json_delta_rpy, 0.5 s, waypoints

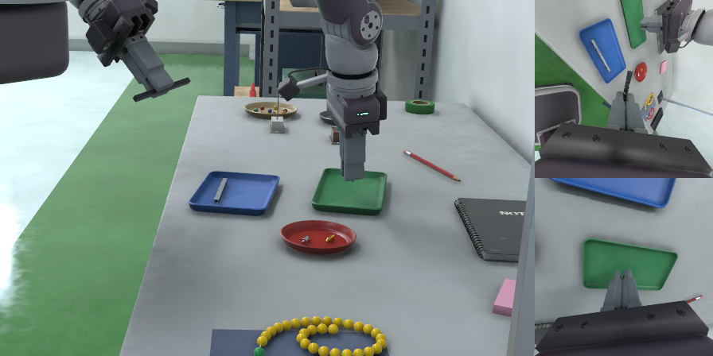R 604 -208 847, 19 6 -98, 59 79 16, 5. L 416 -3 965, 10 -71 -70, -10 -71 70, 6. Camera -375 -872 1201, 73 61 -30, 65 -76 3

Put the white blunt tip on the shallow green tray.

{"right": {"position": {"x": 1.3, "y": -1.5, "z": -18.0}, "grip": 0.00}, "left": {"position": {"x": -0.3, "y": 0.9, "z": -0.3}, "rotation": {"roll": -0.2, "pitch": -0.5, "yaw": -0.3}, "grip": 0.00}}
